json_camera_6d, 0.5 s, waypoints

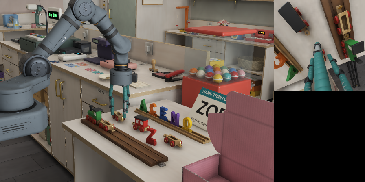R -71 96 1565, -1 96 29, -59 23 -77, 64. Base. Camera 572, 1 -96 -28
{"arm": {"position": [-0.071, 0.096, 1.565], "rotation": [0.808, 0.178, -0.562, -0.590, 0.227, -0.775], "gripper": 0.064}, "base": [0.000, 0.000, 0.000]}

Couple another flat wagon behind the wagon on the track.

{"arm": {"position": [-0.071, 0.116, 1.571], "rotation": [0.803, 0.173, -0.570, -0.596, 0.230, -0.769], "gripper": 0.064}, "base": [0.000, 0.000, 0.000]}
